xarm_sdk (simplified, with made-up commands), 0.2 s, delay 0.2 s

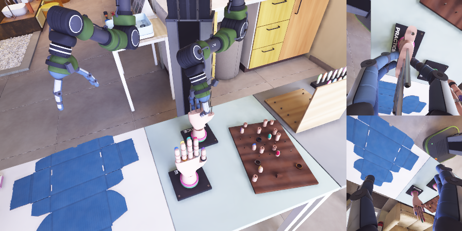R 565 -269 353, -1 0 -100, -94 35 0, 126, tips 0 -75 146, 12 74 147, -12 74 147. L 411 132 175, -5 -4 -100, 74 67 -6, 21, tips 0 19 144, 12 -18 146, -12 -22 146. Base. Camera 1031 237 792, -67 -24 -71, -24 97 -10
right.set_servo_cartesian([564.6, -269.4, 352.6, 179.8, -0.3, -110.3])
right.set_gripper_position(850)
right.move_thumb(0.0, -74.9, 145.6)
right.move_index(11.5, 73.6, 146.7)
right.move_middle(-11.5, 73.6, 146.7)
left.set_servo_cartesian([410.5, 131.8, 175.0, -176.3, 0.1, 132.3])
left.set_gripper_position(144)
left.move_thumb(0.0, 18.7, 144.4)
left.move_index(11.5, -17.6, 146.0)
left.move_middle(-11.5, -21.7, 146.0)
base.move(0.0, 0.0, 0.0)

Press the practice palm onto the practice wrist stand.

right.set_servo_cartesian([564.4, -269.2, 352.8, 179.8, -0.3, -110.3])
left.set_servo_cartesian([410.4, 131.9, 164.6, -176.3, 0.0, 132.2])
left.set_gripper_position(45)
left.move_thumb(0.0, 0.6, 137.3)
left.move_index(11.5, -1.8, 139.3)
left.move_middle(-11.5, -5.9, 140.2)
base.move(0.0, -0.1, 0.0)
